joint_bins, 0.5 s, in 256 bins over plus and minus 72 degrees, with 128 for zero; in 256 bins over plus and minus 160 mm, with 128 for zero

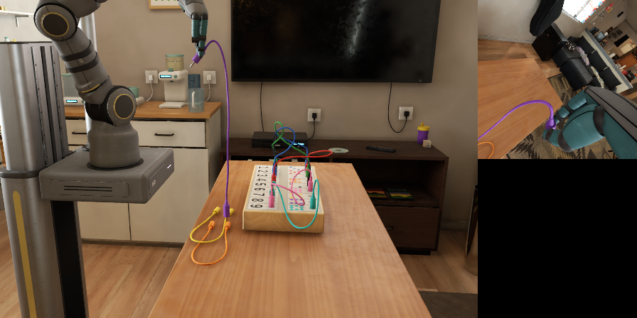R joints -60 -38 -52 98 -67 96 72, 343 -225 440, 0 0 -100, 28 -96 0, 1, tips 13 30 104, 14 50 105, 6 38 52. Torso joints 577. Base. Camera 517 -1122 465, -10 96 -26, 99 11 0

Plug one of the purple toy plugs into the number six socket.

139 112 135 162 123 112 153 0 128 128 128 128 128 128 128 128 128 128 128 128 128
